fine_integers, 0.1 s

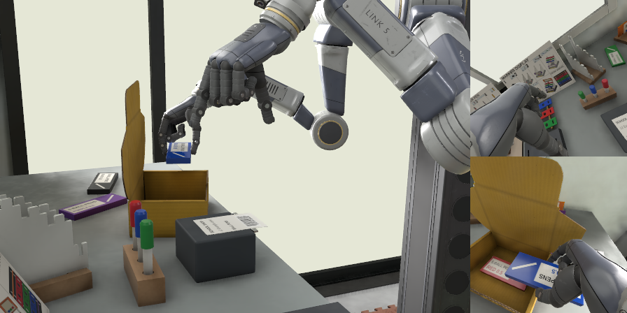R 473 -181 127, 6 46 -89, 99 -14 0, 32, tips 15 14 124, 15 78 125, 6 45 63, -10 42 56, -22 41 51. L 451 340 296, 4 -3 -100, -97 -26 -3, 72, tips 15 12 123, 15 -105 124, 6 -43 75, -10 -40 66, -21 -39 60. Base. Camera 614 1130 444, -20 -95 -25, -98 20 0
47291,-18090,12714,-21023,-18183,-5126,3230,1507,1417,12436,1473,7837,12535,606,4457,6286,-1030,4210,5621,-2161,4141,5111,45131,33984,29584,-24845,19151,-803,7179,1511,1230,12299,1546,-10550,12379,605,-4349,7466,-973,-4009,6637,-2109,-3909,6013,0,0,0

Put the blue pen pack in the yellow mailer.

48076,-12752,13115,-21102,-18040,-5220,1686,1633,3249,12129,1661,6007,12245,605,4459,6278,-1053,4236,5595,-2118,4139,5103,45131,33976,29582,-24851,19155,-812,7175,1501,1195,12310,1566,-10563,12422,568,-4296,7539,-976,-4009,6620,-2091,-3917,6017,-3,1,1
